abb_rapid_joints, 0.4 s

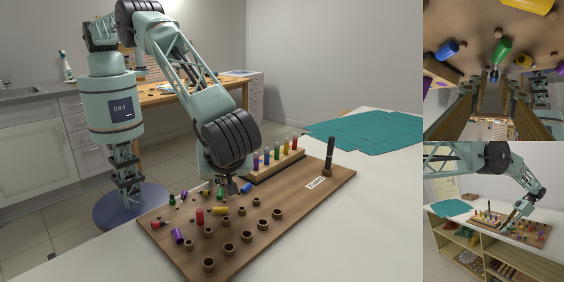R joints 8 84 38 19 103 22, 883 -14 40, -62 41 -67, -56 -83 0, 27. Torso joints 227. Base. Camera 1399 -447 440, -72 58 -39, 64 76 -5
MoveAbsJ [8.3,84.1,37.8,19.2,102.5,22.0], vmax, fine, tool0;
g_MoveTo 26.6;
Set_torso [227.4];
Set_base [0.0,0.0,0.0];

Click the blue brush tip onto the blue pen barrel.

MoveAbsJ [8.3,84.0,38.1,19.2,102.3,21.9], vmax, fine, tool0;
g_MoveTo 0.0;
Set_base [0.0,-0.1,0.0];
